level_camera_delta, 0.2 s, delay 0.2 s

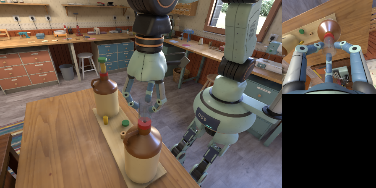R 23 232 302, 2 100 1, -31 2 -95, 32, tips 0 -23 146, 20 12 146, -22 12 146. Base. Camera 569, 2 55 83, 100 -4 0

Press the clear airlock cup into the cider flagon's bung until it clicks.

R500512500500500500485t500515493i479490489m520488489 B500500500
